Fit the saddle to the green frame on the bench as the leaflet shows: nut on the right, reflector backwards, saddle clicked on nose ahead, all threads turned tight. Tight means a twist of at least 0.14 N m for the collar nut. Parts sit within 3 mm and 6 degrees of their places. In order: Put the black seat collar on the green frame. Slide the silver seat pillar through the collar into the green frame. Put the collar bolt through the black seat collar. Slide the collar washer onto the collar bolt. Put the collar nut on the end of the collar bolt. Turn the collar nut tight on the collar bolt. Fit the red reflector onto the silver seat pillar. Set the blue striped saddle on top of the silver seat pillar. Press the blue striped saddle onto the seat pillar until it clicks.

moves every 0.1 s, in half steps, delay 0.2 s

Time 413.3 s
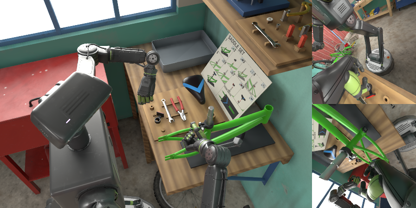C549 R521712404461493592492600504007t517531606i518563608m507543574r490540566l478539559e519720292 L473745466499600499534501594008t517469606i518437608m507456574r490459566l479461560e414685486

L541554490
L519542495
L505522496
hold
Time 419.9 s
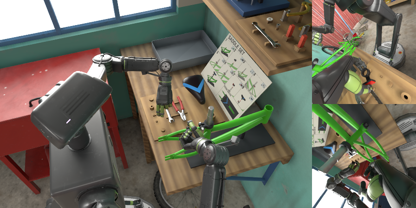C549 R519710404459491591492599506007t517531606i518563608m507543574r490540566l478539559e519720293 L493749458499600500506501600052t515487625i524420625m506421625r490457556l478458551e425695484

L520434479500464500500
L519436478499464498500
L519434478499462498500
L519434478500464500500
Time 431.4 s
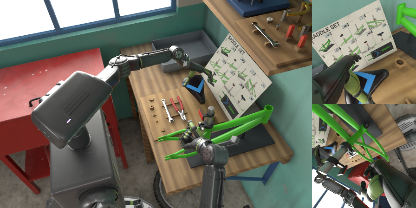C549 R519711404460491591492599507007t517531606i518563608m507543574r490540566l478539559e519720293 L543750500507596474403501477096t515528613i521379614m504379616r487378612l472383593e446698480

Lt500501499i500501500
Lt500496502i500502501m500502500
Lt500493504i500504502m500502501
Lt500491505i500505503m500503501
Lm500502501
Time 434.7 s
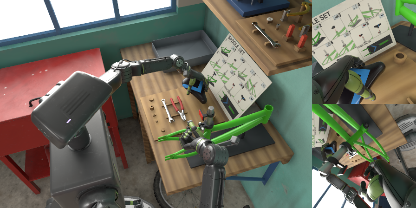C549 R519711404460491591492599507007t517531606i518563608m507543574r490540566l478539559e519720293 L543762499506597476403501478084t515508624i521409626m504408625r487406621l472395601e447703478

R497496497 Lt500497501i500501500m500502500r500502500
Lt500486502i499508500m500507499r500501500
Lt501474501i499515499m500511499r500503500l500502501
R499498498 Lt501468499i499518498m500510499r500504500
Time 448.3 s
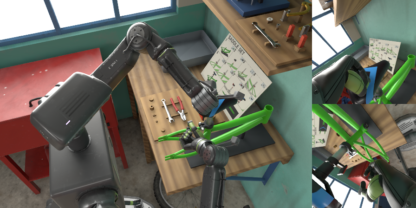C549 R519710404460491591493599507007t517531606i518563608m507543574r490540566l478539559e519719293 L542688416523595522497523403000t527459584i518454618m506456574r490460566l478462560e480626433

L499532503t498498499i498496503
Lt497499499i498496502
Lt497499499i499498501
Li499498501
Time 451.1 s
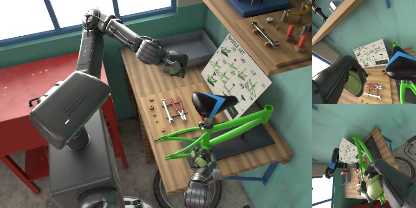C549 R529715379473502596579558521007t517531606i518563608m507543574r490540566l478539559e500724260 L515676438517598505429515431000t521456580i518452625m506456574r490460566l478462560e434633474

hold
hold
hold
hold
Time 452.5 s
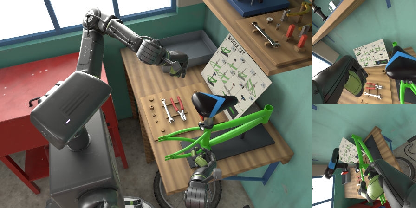C549 R528715380473502596578559521007t517531606i518563608m507543574r490540566l478539559e500724260 L515676438517598505429515431000t521456580i518452625m506456574r490460566l478462560e434633474

hold
hold
hold
hold
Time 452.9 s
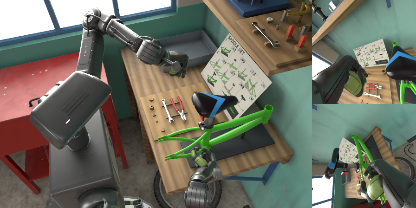C549 R528715380473502596578559521007t517531606i518563608m507543574r490540566l478539559e500724260 L515676438517598505429515431000t521456580i518452625m506456574r490460566l478462560e434633474

done
